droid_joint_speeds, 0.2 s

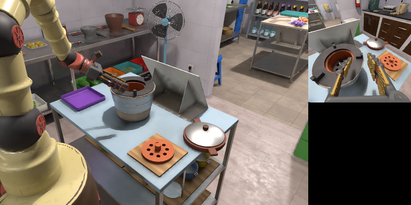R joints -67 6 47 93 -76 59 -40, 447 399 1049, 81 -22 -55, -26 -97 0, 54. Torso joints 267. Base. Camera 126 -585 1569, 39 76 -52, 90 -44 1

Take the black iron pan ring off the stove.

[0.18, 0.11, 0.06, -0.08, -0.19, -0.12, 0.08, 0.59, 0.000, 0.000, 0.000, 0.00]
